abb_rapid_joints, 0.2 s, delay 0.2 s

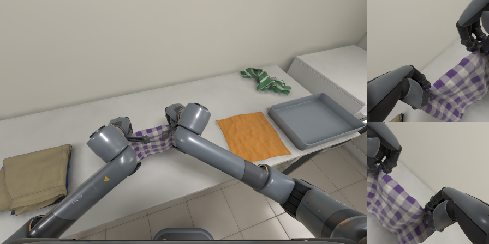R joints 25 24 -52 115 6 -73 43, 518 40 991, 13 6 -99, 89 42 15, 0, tips 17 43 121, 25 59 125, 6 60 124, -13 54 121. L joints -4 39 -34 136 -11 -85 61, 460 207 991, 14 6 -99, -95 -26 -15, 0, tips 17 -42 122, 25 -58 125, 6 -58 124, -13 -52 121. Torso joints 755. Base. Head 0 52. Camera 126 0 1503, 62 0 -78, 0 -100 0
T_ROB_R: MoveAbsJ [25.4,23.7,-52.3,115.1,5.6,-73.1,42.8], vmax, fine, tool0;
T_ROB_R: g_MoveTo 0.0;
T_ROB_R: Set_thumb [17.0,42.7,121.4];
T_ROB_R: Set_index [24.5,58.6,124.7];
T_ROB_R: Set_middle [5.6,59.8,123.9];
T_ROB_R: Set_ring [-13.2,53.9,121.3];
T_ROB_L: MoveAbsJ [-4.2,39.1,-33.5,135.7,-10.9,-85.4,60.9], vmax, fine, tool0;
T_ROB_L: g_MoveTo 0.0;
T_ROB_L: Set_thumb [17.3,-41.9,122.0];
T_ROB_L: Set_index [24.5,-58.2,124.5];
T_ROB_L: Set_middle [5.6,-58.0,124.2];
T_ROB_L: Set_ring [-13.0,-52.2,120.7];
Set_torso [755.0];
Set_base [0.0,0.0,0.0];
Set_head [0.0,51.7];

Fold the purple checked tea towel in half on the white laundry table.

T_ROB_R: MoveAbsJ [25.8,23.8,-51.5,118.8,8.6,-79.1,42.1], vmax, fine, tool0;
T_ROB_R: Set_thumb [20.2,63.9,111.3];
T_ROB_R: Set_index [23.6,41.8,117.7];
T_ROB_R: Set_middle [5.6,53.3,120.7];
T_ROB_R: Set_ring [-13.3,54.5,121.2];
T_ROB_L: MoveAbsJ [-3.7,38.2,-32.7,139.3,-7.4,-91.0,59.2], vmax, fine, tool0;
T_ROB_L: Set_thumb [20.4,-64.6,111.3];
T_ROB_L: Set_index [23.5,-42.4,118.2];
T_ROB_L: Set_middle [5.6,-49.2,120.3];
T_ROB_L: Set_ring [-13.2,-52.6,120.7];
Set_head [-0.2,51.7];
